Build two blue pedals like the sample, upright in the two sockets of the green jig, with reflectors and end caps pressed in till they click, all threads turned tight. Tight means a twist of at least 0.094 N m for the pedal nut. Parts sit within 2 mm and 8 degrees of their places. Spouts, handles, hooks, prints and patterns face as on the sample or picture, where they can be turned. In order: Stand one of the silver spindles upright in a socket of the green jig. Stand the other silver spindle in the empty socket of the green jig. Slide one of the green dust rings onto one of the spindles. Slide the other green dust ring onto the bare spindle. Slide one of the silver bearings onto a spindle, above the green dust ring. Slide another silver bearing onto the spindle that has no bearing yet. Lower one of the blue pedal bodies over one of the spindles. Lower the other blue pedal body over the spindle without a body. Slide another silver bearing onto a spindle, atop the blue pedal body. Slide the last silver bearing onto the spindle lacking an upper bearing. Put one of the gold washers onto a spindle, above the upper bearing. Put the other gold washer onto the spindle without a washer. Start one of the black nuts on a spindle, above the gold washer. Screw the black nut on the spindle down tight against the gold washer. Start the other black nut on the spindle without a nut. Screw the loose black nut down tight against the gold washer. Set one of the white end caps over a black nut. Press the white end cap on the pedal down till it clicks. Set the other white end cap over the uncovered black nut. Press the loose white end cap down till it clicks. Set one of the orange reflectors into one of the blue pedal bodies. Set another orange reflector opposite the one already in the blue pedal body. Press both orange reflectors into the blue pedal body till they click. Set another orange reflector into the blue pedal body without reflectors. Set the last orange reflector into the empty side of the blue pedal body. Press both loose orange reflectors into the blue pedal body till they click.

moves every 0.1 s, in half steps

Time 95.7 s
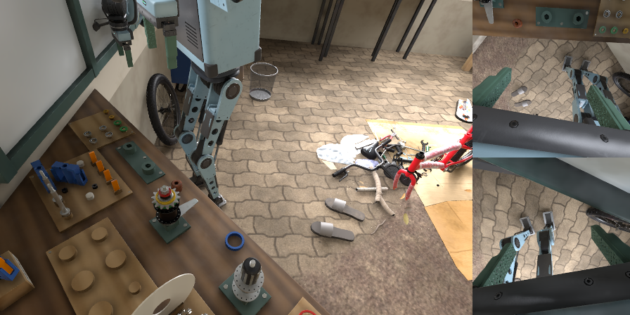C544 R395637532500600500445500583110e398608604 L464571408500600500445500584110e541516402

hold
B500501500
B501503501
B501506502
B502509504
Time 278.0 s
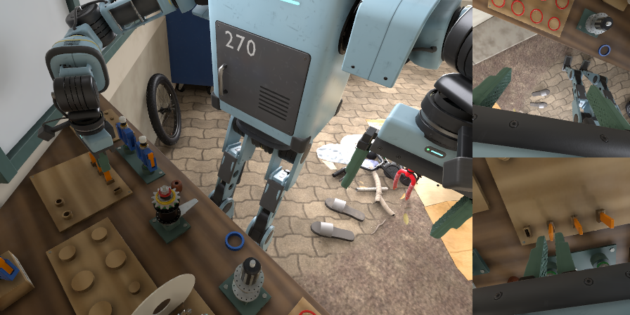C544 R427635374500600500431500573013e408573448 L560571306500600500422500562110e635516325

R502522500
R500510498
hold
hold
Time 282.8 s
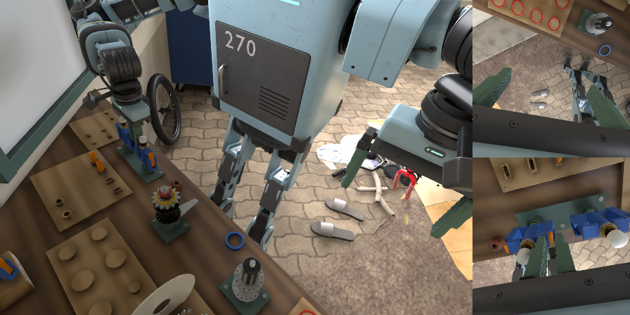C544 R444626394500600500431500572013e406571460 L560571306500600500422500562110e635516325

R477452473500500500540
R473436463500500500540
R479436461500500500533
R499460472
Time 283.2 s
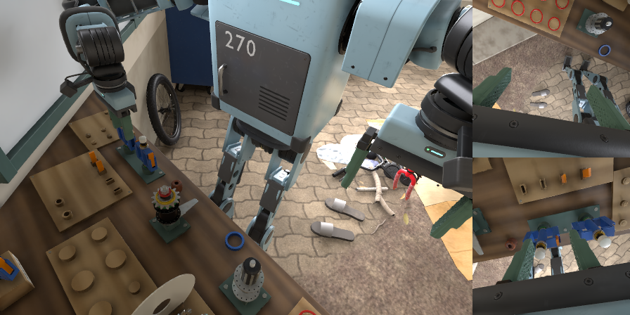C544 R439613386500600500431500572055e404566455 L560571306500600500422500562110e635516325

R522496487
R544536503e509518484
R554562514
R544562513
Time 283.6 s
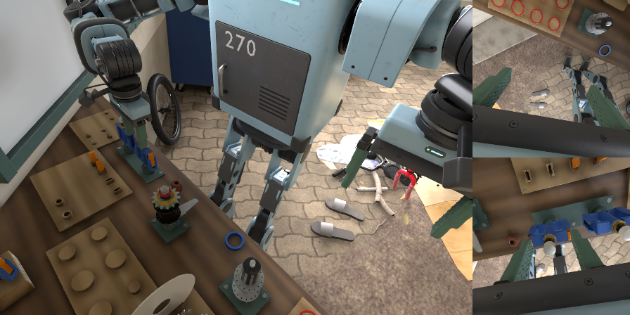C544 R448622387500600500431500572055e406570451 L560571306500600500422500562110e635516325

R524548509
R508532504
R502526502
R500526502
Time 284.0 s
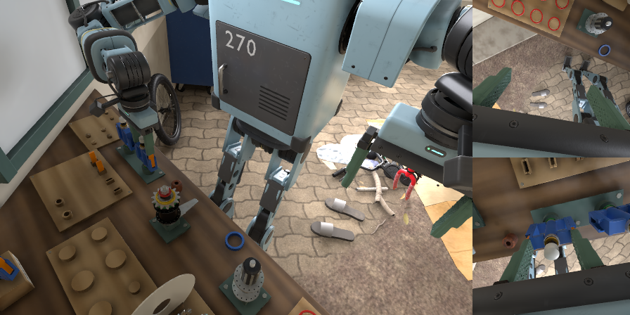C544 R450627387500600500431500572056e408573451 L560571306500600500422500562110e635516325

R500532502
hold
R500534502
hold
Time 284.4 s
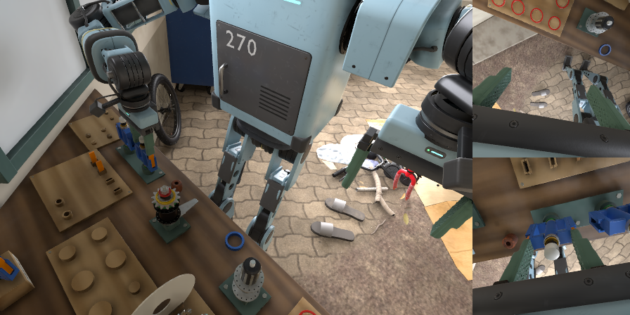C544 R450627387499600500431500572056e408573451 L560572306500600500422500562110e635515325

hold
R500514502
R496496500
R476488487
R451484472498500500460
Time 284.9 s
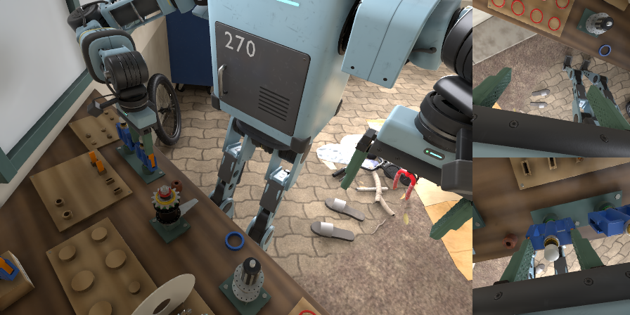C544 R448626386500600501431500572055e407573451 L560571306500600500422500562110e635516324

R425494472498502500460
R405510477500502500461
R398526487
R404538495e493490524
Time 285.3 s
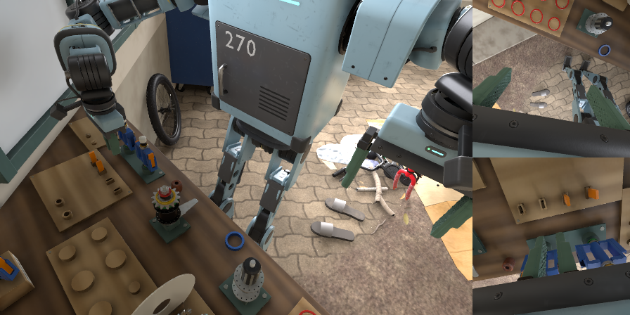C544 R430627382500600500431500573013e406570455 L560571306500600500422500562110e635516325

R430542502
R458536503
R482522501
hold
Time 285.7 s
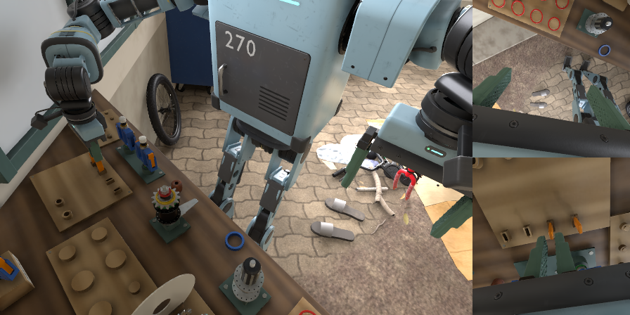C544 R419634382500600500431500573013e405570457 L560571306500600500422500562110e635516325

hold
hold
hold
R502514500
R502524498
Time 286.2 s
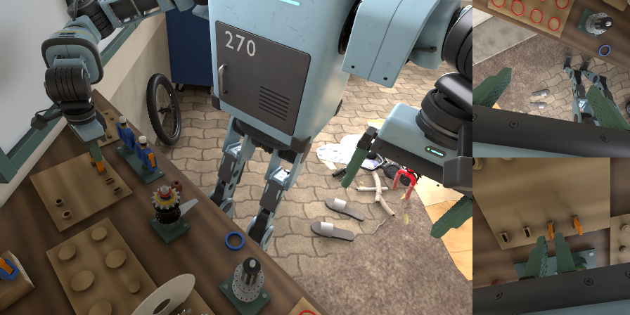C544 R419635382500600500431500573013e406570457 L560571306500600500422500562110e635516325

R502522498
R500512500
hold
hold
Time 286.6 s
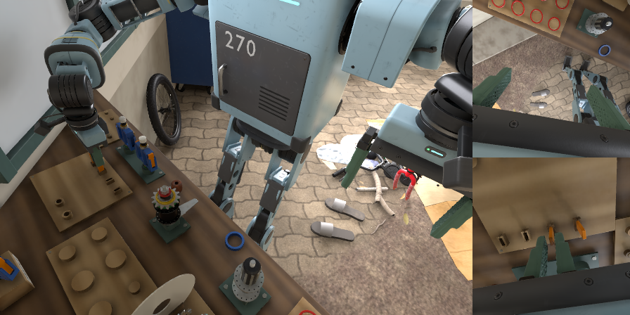C544 R419638382500600500431500573013e406572457 L560571306500600500422500562110e635516325

R500500500500498500487
hold
R500500500500500500500
hold
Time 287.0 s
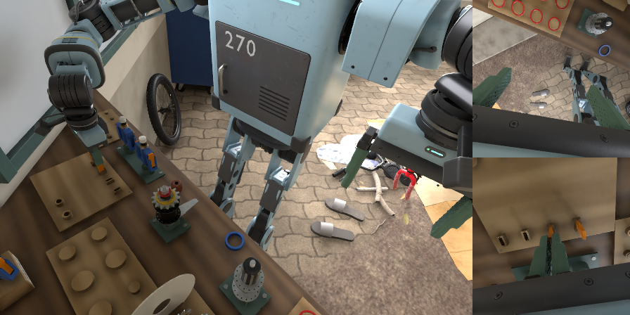C544 R419638382500600500431500572004e406572457 L560571306500600500422500562110e635516325

hold
hold
R502476502
R506450506
R517428519
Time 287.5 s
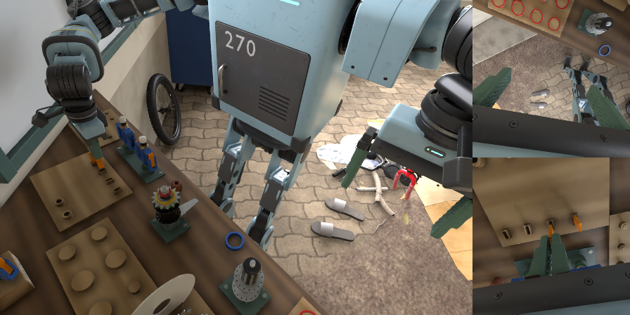C544 R420631383500600500431500572004e405570458 L560571306500600500422500562110e635516325

R533420535500502500500
R544424549
R554436558e491470534
R556458560502502500500
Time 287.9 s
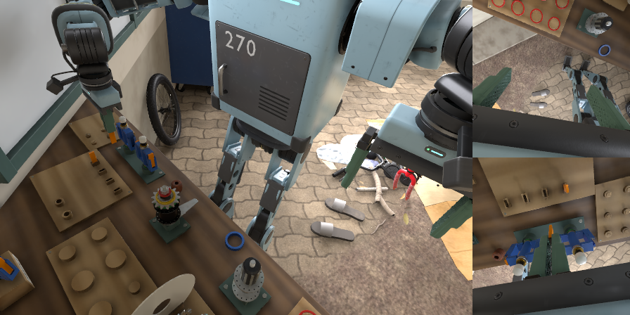C544 R430616393499600499432500573004e403564465 L560571306500600500422500562110e635516325

R552480558
R539508541
R521524521
R508522506
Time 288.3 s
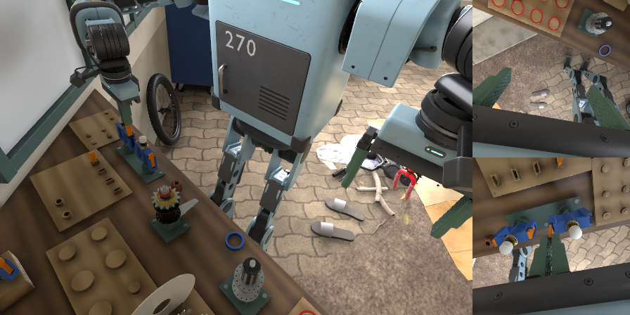C544 R438618401500600500432500574004e403564469 L560571306500600500422500562110e635516325

hold
hold
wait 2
R498502502
R498506502
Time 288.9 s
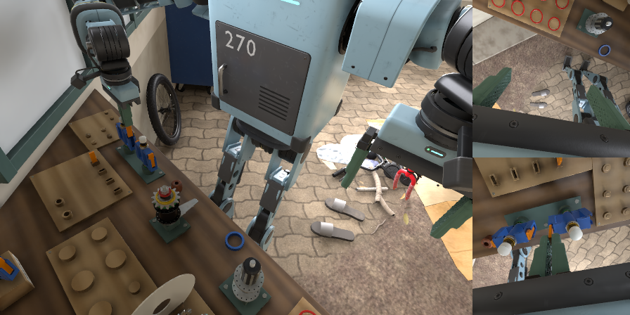C544 R437618401500600500432500574004e404564470 L560571306500600500422500562110e635516325

R498512502
R500518502
R500522500
R500524500
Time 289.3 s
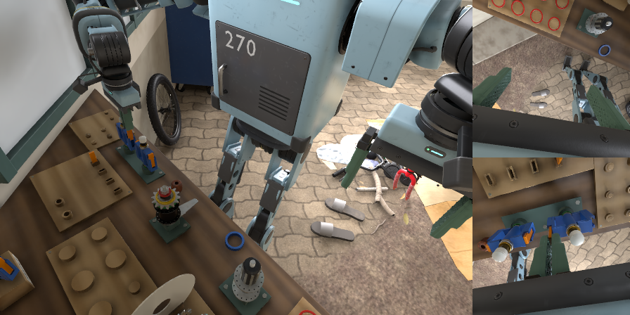C544 R437622401500600500432500574004e404565470 L560571306500600500422500562110e635516325

R500524500
R500524500
R500514498
R500506500
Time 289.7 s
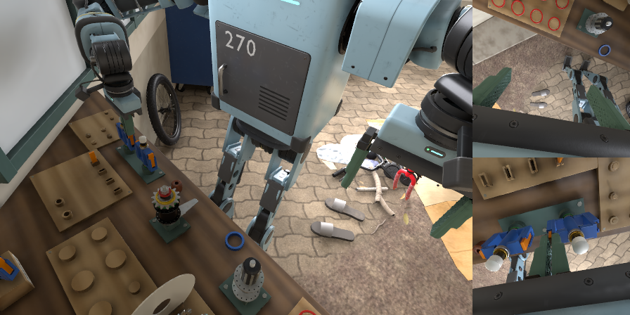C544 R437626401500600500432500574004e405567470 L560571306500600500422500562110e635516325

hold
hold
R500500500500500500510
R500500500500500500509
hold
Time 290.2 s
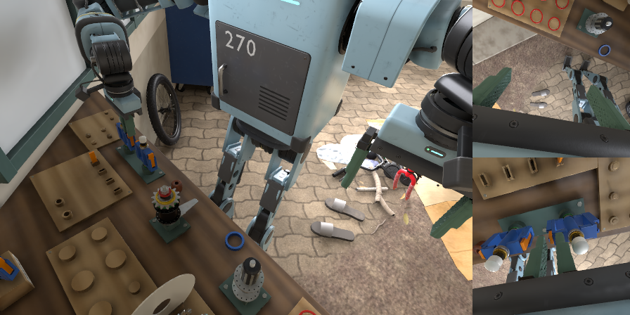C544 R437626401500600500432500574014e405567471 L560571306500600500422500562110e635516325

hold
hold
hold
hold
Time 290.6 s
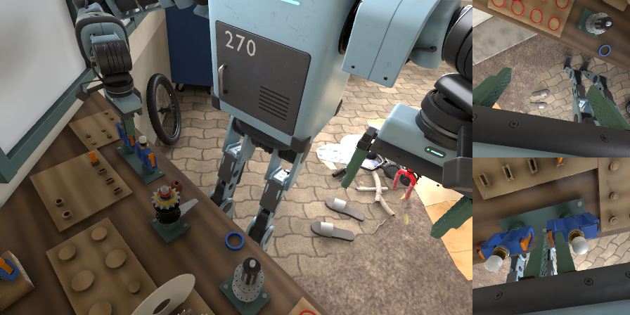C544 R437626401500600500432500574013e405567471 L560571306500600500422500562110e635516325

hold
R482486485
R461474471
R435482460500498500500
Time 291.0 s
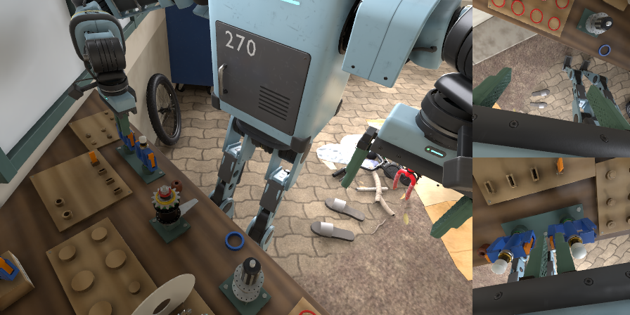C544 R433624398499600500432500574013e404566469 L560571306500600500422500562110e635516325

R419502459
R413528465
R421548473e500504490
R442554484
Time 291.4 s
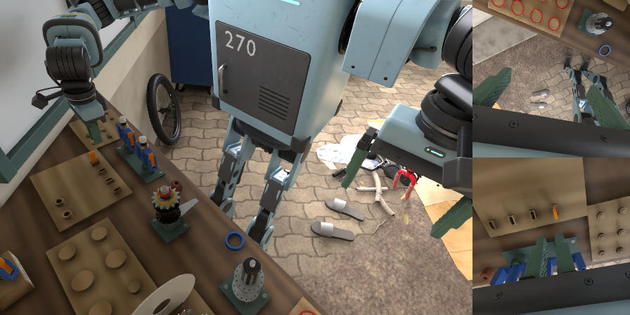C544 R416629391500600500432500573013e404566467 L560571306500600500422500562110e635516325

R468542493498498500500
R488524498
R496508500500500500500
hold
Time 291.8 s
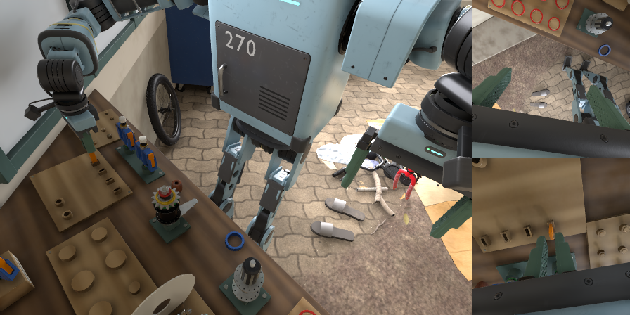C544 R411635390500600500431500573013e404567466 L560571306500600500422500562110e635516325

hold
hold
R500512500
R500524500
R502522500
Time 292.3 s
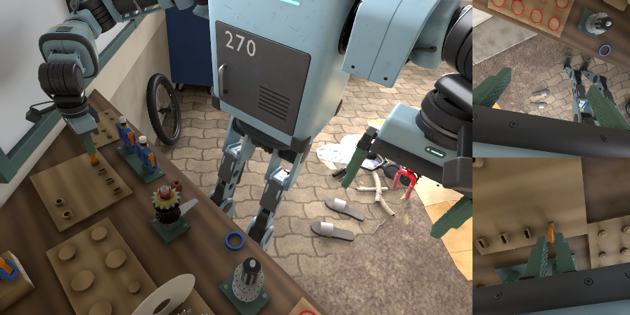C544 R411637390500600500431500573013e405568466 L560571306500600500422500562110e635516325

R500512500
hold
hold
R500500500500500500487
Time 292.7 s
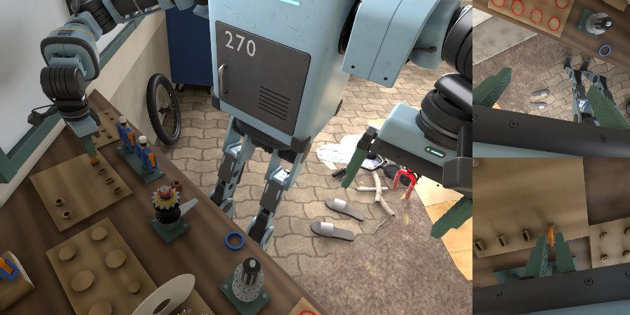C544 R411639390500600500431500573013e405569466 L560571306500600500422500562110e635516325

hold
hold
hold
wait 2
R504476504
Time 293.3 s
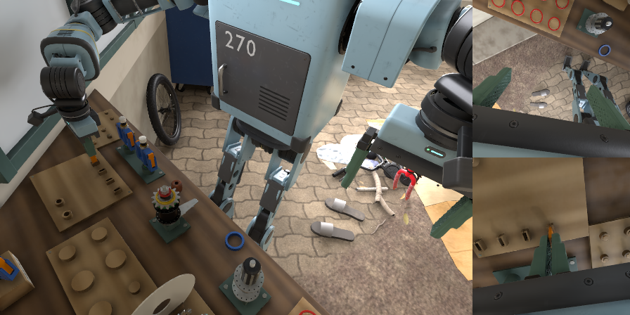C544 R411639390500600500431500573004e405569466 L560571306500600500422500562110e635516325

R508452510
R517430531
R526420551500502500500
R536420567
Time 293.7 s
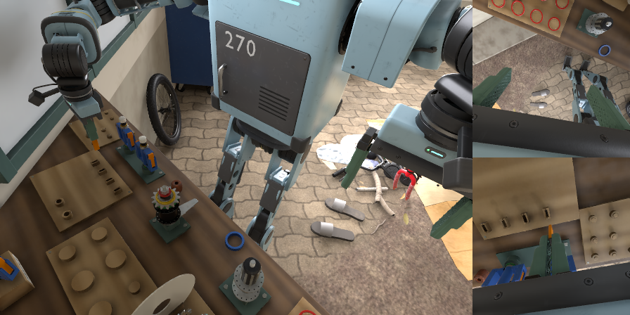C544 R415625396500600500432500573004e404563472 L560571306500600500422500562110e635516325

R540428573
R540450573
R536476567502502500500
R525508547
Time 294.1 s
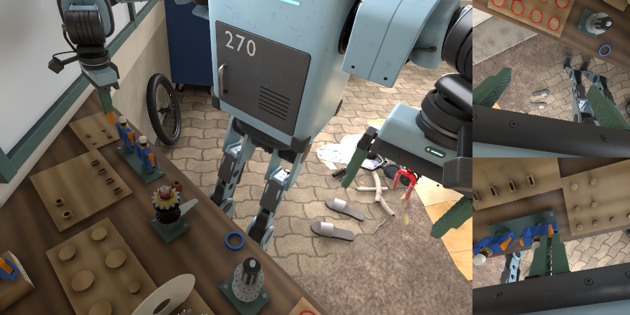C544 R423614409500600499432500573004e405556486 L560571306500600500422500562110e635516325

R513528522
R506526508
hold
R500502500
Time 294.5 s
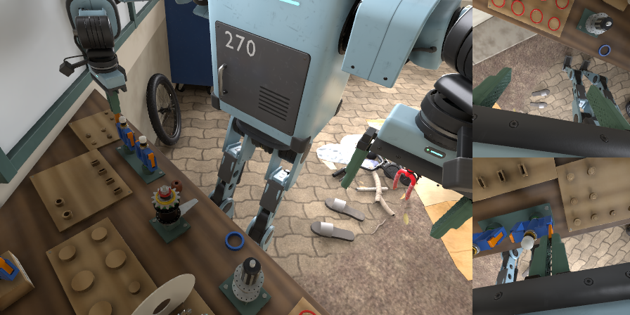C544 R425618414500600500433500574004e405557488 L560571306500600500422500562110e635516325

hold
hold
R502502498
R504506496500502500500
R504512496
